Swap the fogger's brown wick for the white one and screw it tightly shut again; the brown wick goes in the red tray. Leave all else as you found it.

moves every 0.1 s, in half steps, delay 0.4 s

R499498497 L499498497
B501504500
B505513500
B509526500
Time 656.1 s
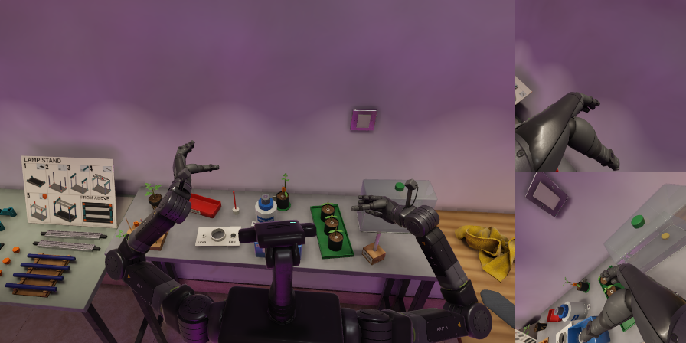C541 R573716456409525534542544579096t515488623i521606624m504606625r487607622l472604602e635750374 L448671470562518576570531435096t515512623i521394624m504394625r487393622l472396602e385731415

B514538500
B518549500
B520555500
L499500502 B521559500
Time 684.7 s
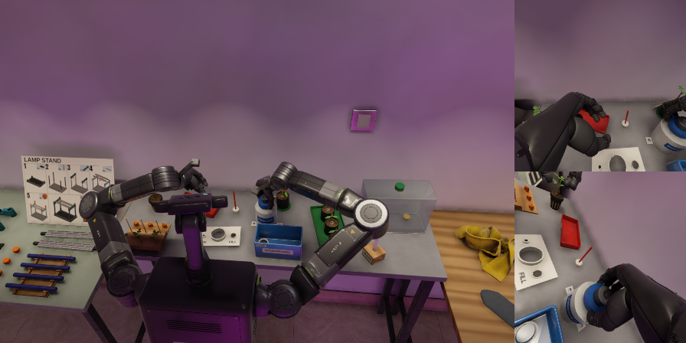C541 R495741487501600501446500584050t516514624i521579626m504579626r488572622l472574609e571694419 L440718483549587512524500403031t515476624i523430626m506430625r490460566l479461560e354714459

hold
Rt497517498i500490499
R503498499499498502500t498508499i500495499m500497499
R504498499499494502500t501500500i499500500m500501500
R504498499499494502500t500499500i499501500r500501500l500501500
R503498499501502503500t500498500i500502500m500502500r500502500l500502500
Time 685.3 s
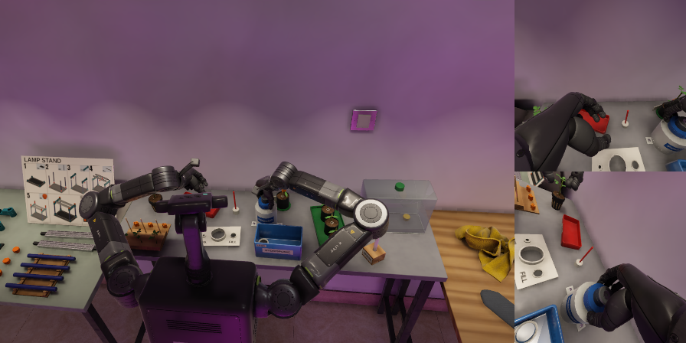C541 R495741487501600500446500584050t516514624i521579626m504579626r488572622l472574609e571694419 L440718483549587512524500403031t515476624i523430626m506430625r490460566l479461560e354714459

R501498498501534503500t499498500i500502500m500502500r500503500l500503500
R499498496500570500500t499497500i500503500m500503500r500504500l500504500
R497496495500596500500t499495500i500506500m500505500r500511500l500510500
R495496496502606501500t499496500i500504500m500504500r500511500l500512500e437432526
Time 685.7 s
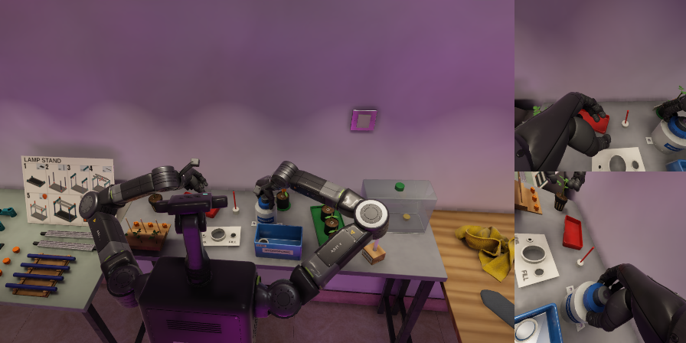C541 R496741487501600500443500582054t517512624i521581626m504580626r488573622l472574609e571695419 L440718484549587512524500403031t515476624i523430626m506430625r490460566l479461560e354714459

R496496499502610501500t499498500i500501500
R498496499500612500500l501503500e406436543
R500498500500612500500
R499498497500612500500
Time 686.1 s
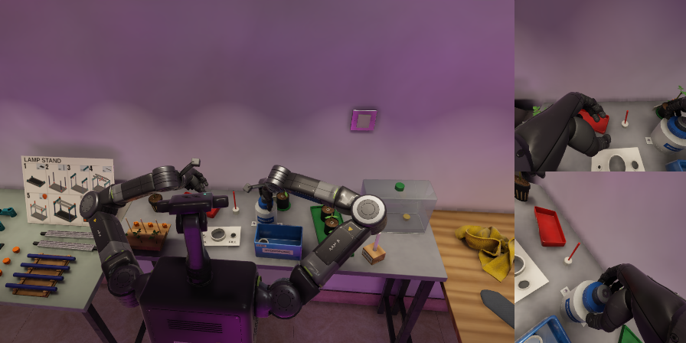C541 R496741487500600500499500600064t516508624i521587626m504585626r488583622l472585609e564685421 L441718483549587512524500403031t515476624i523430626m506430625r490460566l479461560e354714459

R499498497500612500500e401474546
R499498497500612500500
R499498497500612500500
R499500496498612499500e426510539
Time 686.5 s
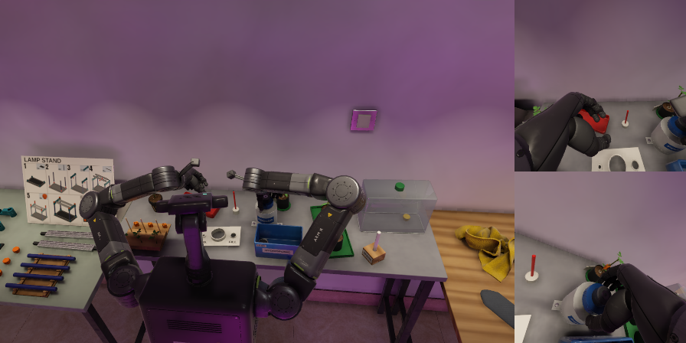C541 R496741488500600501562500579064t515507624i521586626m504586626r488586622l473588609e546675430 L440718484549587512524500403031t515476624i523430626m506430625r490460566l479461560e354714459

R501500496500612500500
R501498498500610500500
R501498498499610502500
R503500499499610502500e477526524
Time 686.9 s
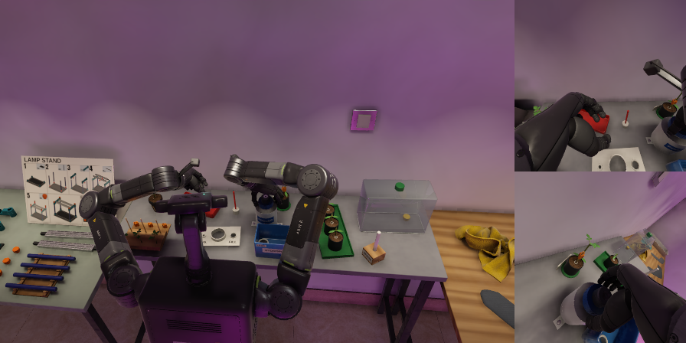C541 R496741487500600501599500512064t515507624i521586626m504586626r488586622l473588609e529674438 L440718484549587512524500403031t515476624i523430626m506430625r490460566l479461560e354714459

R503500499502610501500
R503498497502610501500e500516513
R501498496500610500500e530530512
R503498497500610500500e556536508
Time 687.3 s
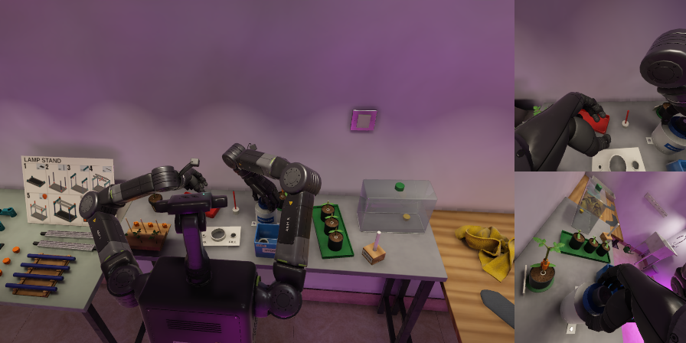C541 R495741487500600500579500439064t515507624i521586626m504586626r488586622l473588609e521679444 L440718484549587512524500403031t515476624i523430626m506430625r490460566l479461560e354714459

R503500497499610502500
R503498497502612501500
R501498496502610501500e581502465
R501496496502612501500e596510458
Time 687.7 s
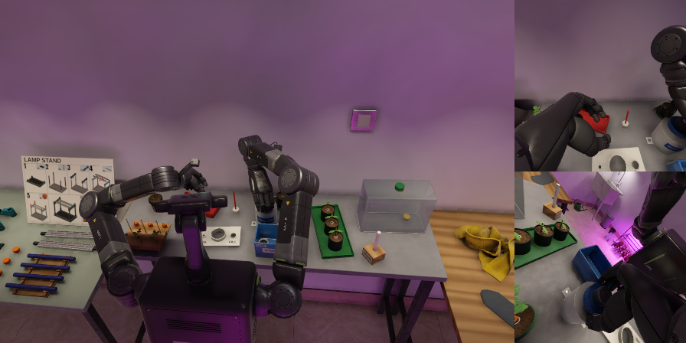C541 R495741487501600500514500401064t515507624i521586626m504586626r488586622l473588609e526684446 L440718483549587512524500403031t515476624i523430626m506430625r490460566l479461560e354714459

R501498498501612503500e601514449
R501496498501610503500e591504439
R501496496501580503500
R499496496502538501500
